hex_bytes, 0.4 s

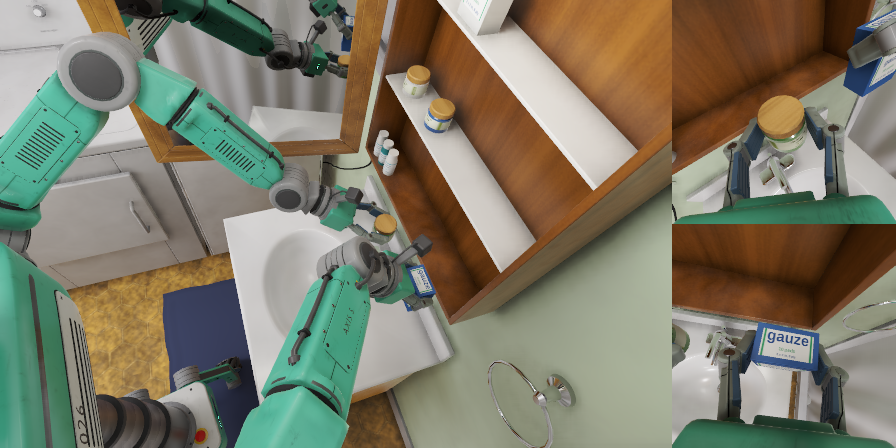R 207 634 265, 68 71 19, 27 0 -96, 58. L 154 660 404, 90 41 -13, -14 0 -99, 46. Base. Camera 1058, 7 85 52, 100 -8 0

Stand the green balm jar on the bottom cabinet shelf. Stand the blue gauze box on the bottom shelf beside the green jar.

9647FE9BC80080080095A8098017FB800800800AC1800800800
